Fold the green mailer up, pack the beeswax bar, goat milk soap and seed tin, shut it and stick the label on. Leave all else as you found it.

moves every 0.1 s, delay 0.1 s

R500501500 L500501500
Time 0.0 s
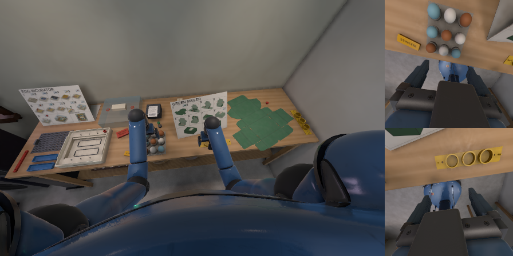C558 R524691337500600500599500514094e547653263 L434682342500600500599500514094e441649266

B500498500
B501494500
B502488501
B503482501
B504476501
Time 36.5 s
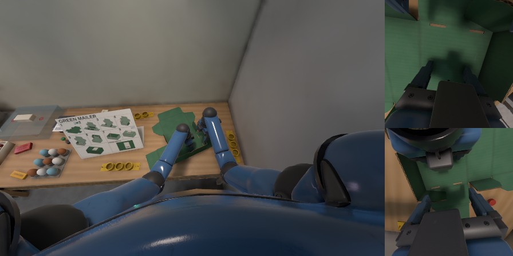C558 R517697357488599499457496590094e544649281 L495712346513599505539499408076e458647270

L498452498498499504500
L501455494498498505500
L510468482497498505500
L519484469497498505500
L524498462497498505500
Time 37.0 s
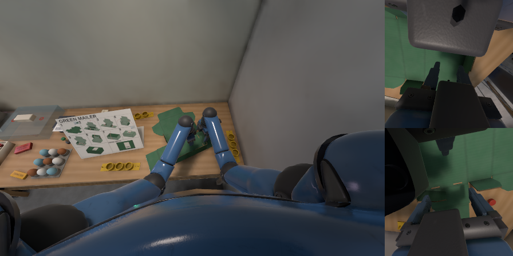C558 R517697357488599499457496590094e544649281 L498692338505600502542500409044e460647267

L524505462497498505500
L515506477
hold
hold
hold
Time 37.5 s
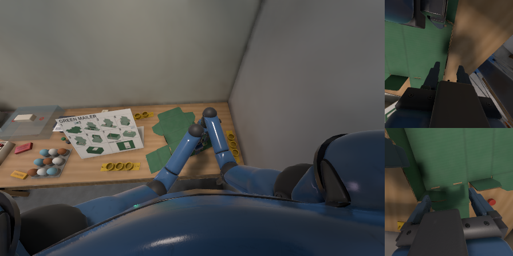C558 R517697357488599499457495590094e544649281 L505693328500600500543500410044e461649262

L498510504499501500472
L497519506
L498522505
L500521503
L501514502
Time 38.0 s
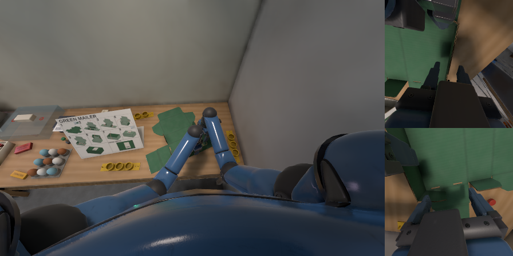C558 R517697357488599499457496590094e544649281 L504701329500600499543499410030e461649263

hold
hold
L500502501500500500484
hold
hold
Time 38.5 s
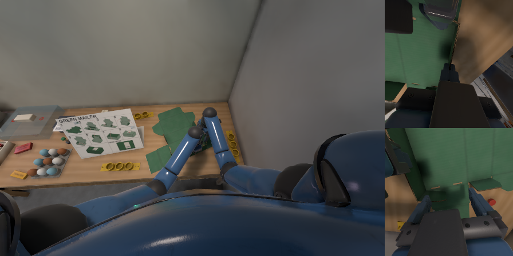C558 R517697357488599499457496590094e544649281 L504702329500600499543499410003e461649263

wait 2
L500504502
R500508501 L500506502
R500499501 L500509502
R499490504 L500511502
R492485518500500501500 L500512502
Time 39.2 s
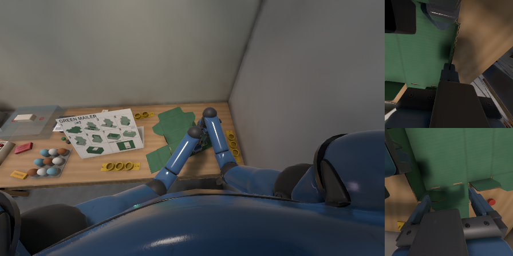C558 R517696357487599500457494590094e544649281 L504702329501600499543499410002e461649263

R485488533497500499500
R481497541496500498500
R481506542496500498500
R483514538497500499500
R486521533497500499500
